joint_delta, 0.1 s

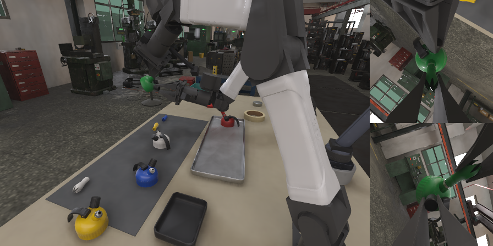R joints 32 40 110 -73 104 92, 576 23 183, 93 29 22, -19 -15 97, 18. L joints 24 29 55 43 92 36, 563 50 240, 74 -30 -60, -1 89 -45, 17. Camera 178 583 363, 41 -81 -43, -89 -46 1

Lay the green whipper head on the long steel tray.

R500500500500501500490 L523522453522518258498
